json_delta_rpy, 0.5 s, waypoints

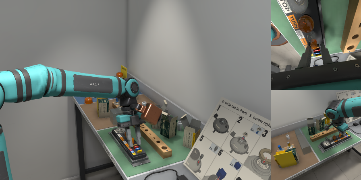R 521 185 52, 7 -38 -92, 98 20 0, 26. Camera 287 -698 636, 24 90 -36, 97 -25 2

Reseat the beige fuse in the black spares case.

{"arm": {"position": {"x": -0.1, "y": 0.1, "z": -0.4}, "grip": 0.13}}
